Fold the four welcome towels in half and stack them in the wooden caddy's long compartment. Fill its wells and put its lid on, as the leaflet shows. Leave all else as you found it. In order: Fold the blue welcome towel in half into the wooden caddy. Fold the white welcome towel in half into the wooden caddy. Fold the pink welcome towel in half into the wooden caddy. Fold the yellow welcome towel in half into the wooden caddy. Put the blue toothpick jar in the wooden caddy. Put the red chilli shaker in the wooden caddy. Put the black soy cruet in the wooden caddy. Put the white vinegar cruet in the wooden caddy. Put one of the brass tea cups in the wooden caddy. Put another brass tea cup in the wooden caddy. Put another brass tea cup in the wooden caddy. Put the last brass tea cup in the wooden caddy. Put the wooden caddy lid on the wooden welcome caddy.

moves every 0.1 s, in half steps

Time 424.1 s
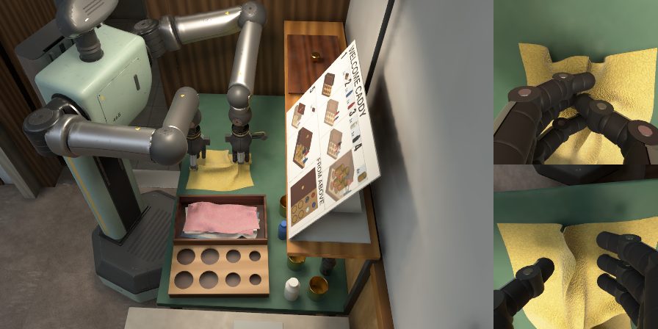C552 R448804489500600501503499600040t500470645i523528647m500528647r477528647e444703421 L490803494500600503502503400000t500508642i523507642m500493649r477506643e498697555

hold
R497502499
R497504499
R497508499
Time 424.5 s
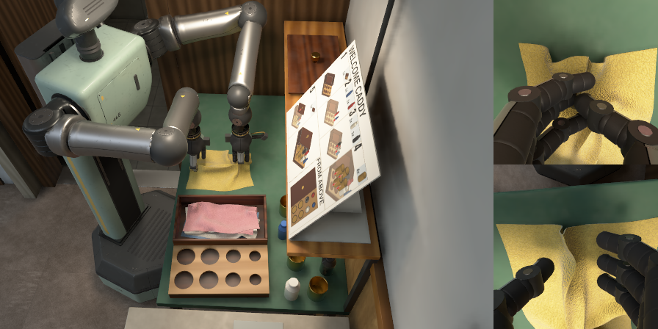C552 R448805489500600501503499600040t500470645i523528647m500528647r477528647e444704421 L490803494500600503502503400000t500508642i523507642m500493649r477506643e498697555

R497512499
R497514499
R497516499
R497518499
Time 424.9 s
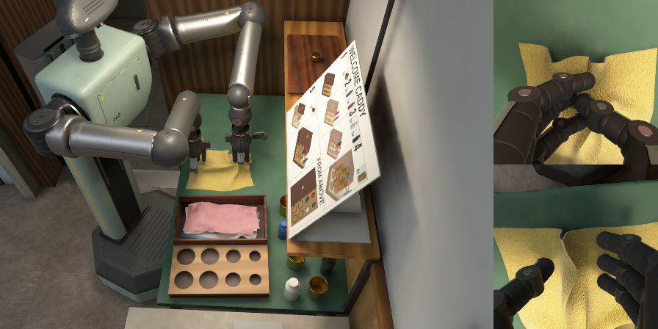C552 R448808489500600501503499600040t500470645i523528647m500528647r477528647e444706422 L490803494500600503502503400000t500508642i523507642m500493649r477506643e498697555

R497518499
R498516501
R497514499
R497510499
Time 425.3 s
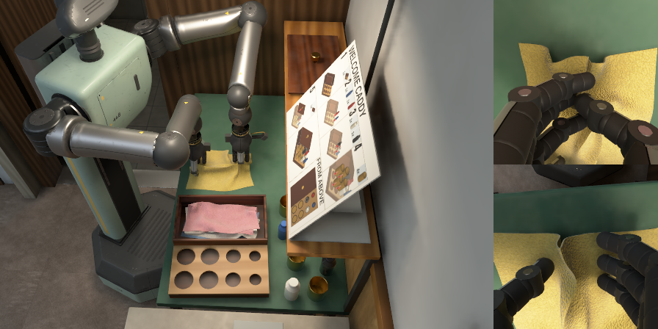C552 R448812489500600501503499600040t500470645i523528647m500528647r477528647e445709422 L490803494500600503502503400000t500508642i523507642m500493649r477506643e498697555

R497506499
hold
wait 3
R497500499
R497502499
